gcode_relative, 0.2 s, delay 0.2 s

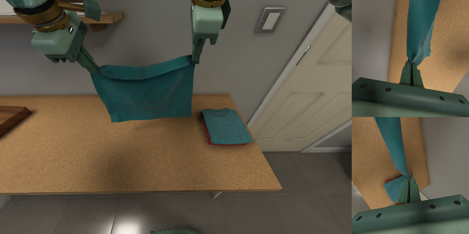R 543 -55 1153, 40 2 -92, 92 0 40, 3. L 537 244 1119, 39 0 -92, -92 -1 -39, 3. Base. Head 0 46. Camera 194 0 1266, 70 0 -72, 0 -100 0

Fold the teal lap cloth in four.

T1 G91 G1 X23.8 Y0.1 Z-7.9 A-0.2 B-0.5 C0.0 S3.2
T2 G91 G1 X23.8 Y0.2 Z-11.7 A0.0 B-0.7 C0.0 S3.6
